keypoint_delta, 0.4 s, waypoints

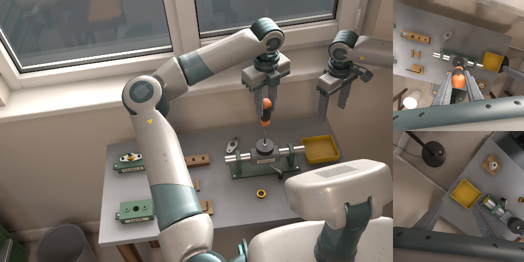R 333 969 907, 0 100 0, -82 0 -57, 80. L 108 854 830, 1 100 0, 88 -1 47, 31. Base. Camera 1151, -9 74 66, 99 11 0

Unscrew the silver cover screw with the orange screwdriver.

R500500500500501501500501501 L502502502459500518538499483 B500500500
